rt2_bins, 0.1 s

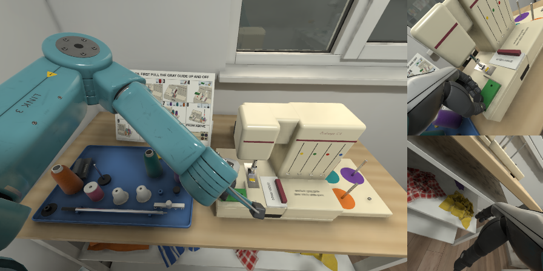R 341 -361 678, 0 0 -100, 100 0 0, 96, tips 15 -12 123, 21 106 124, 4 106 125. L 411 68 916, -1 -1 -100, -100 -1 1, 22, tips 15 -28 124, 23 -65 125, 6 -65 126. Base. Head 22 42. Camera 160 32 1333, 69 28 -67, 38 -93 0

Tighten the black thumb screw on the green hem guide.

0 128 128 128 128 128 128 0 128 128 128 128 128 128 128 128 128 128 128 128 128 128 166 195 128 128 128 128 128 128 128 128 128 128 128 128 128 128
